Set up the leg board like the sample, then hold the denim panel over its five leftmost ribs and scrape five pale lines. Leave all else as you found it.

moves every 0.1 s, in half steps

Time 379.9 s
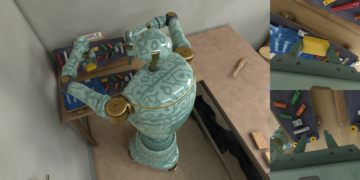C557 R485740471492600496481503598053e555678501 L416735456500600499588501548072e408684383

R578484554509512478500 L569514539
R560488540505510484500 L538530521500498500500
R534492522504506489500 L513528508
R514496509 L504512502
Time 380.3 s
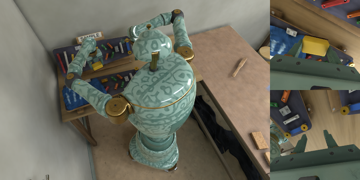C557 R495737479501600499487501599053e563673501 L423740460500600499587500549072e412686389

hold
R500500500
hold
L499500498
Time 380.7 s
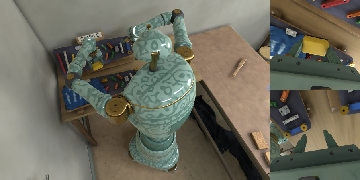C557 R495737479502600500487501599053e563673501 L424740461500600499587500549072e412687389

R502500499 L500500497
R503500500 L502498496
hold
hold
L502498499
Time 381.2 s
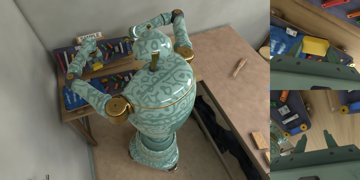C557 R495737479502600500487501599053e563673501 L424740460500600499587500549072e412687389

B500499497
B499497489
B498495479
B497492470
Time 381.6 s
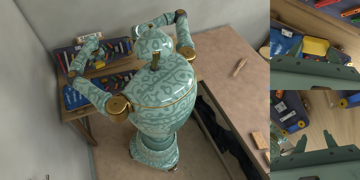C557 R501737481502600500492501600053e569673500 L429740465500600499589500545072e414687393

B497490461
B496487453
B495486445
B494484438
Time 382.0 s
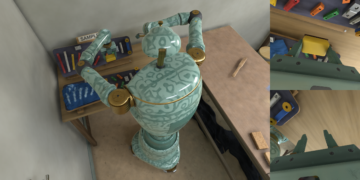C557 R524738487502600499506501600053e591673496 L450740482500600499595500532072e423687411

B493482431
B493481426
B492480423
B492479420
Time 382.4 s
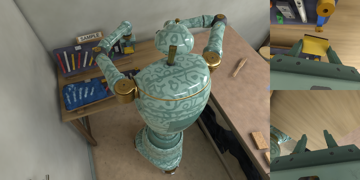C557 R559738488501600499528501596053e625673483 L485740500500600499600500510072e443686436

L500498497 B492479418
B492479418
B492479419
L500498497502500499500 B492479420
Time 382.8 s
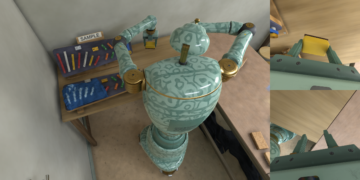C557 R592738483501600499548501588053e660673460 L523740510500600499599500488072e471687459

B492480423
L499498498 B493482428
B493483433
B494484439
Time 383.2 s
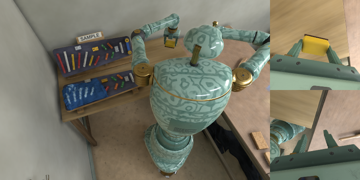C557 R626738468501600498568501573053e685673433 L566740511500600500594500465072e500687473

B495486447
B496488455
B497490463
B498493472
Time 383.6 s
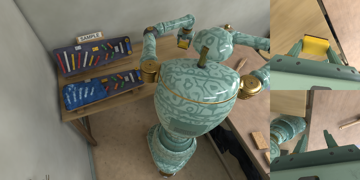C557 R642738458500600499576501565053e697673413 L587740507500600500589500454072e520687478

B498496482
B499498492
hold
hold
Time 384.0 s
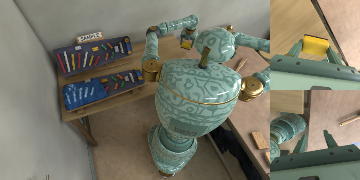C557 R645738455501600498578501562053e700673408 L592740506500600500587500451072e525687479

hold
hold
L497522500
L496550501
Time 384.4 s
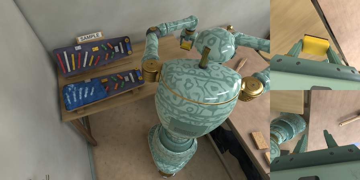C557 R645737455501600498578501562053e700673408 L592743506500600500587500451072e525688479

L495578504
L495590504503498500500
L494592502
L494582502
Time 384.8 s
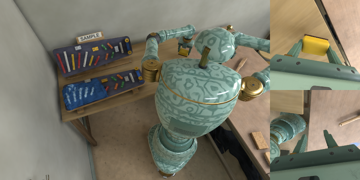C557 R645738455501600498578501562053e700673408 L591762507500600500588500452072e525698478

L494560502
L496540501
L497530500
L499528498
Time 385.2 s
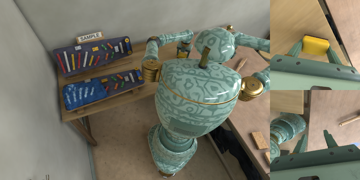C557 R645737455501600498578501562053e700673408 L590771508500600501588500452072e525705476

L500526500
L499524498
L499514498
hold
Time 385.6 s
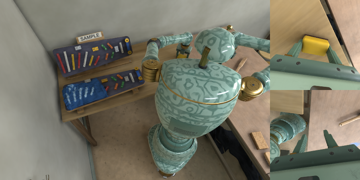C557 R645738455501600498578501562053e700673408 L590775508500600501588501452072e526707476

L502498499
hold
L499498498500500500528
L499498498
hold
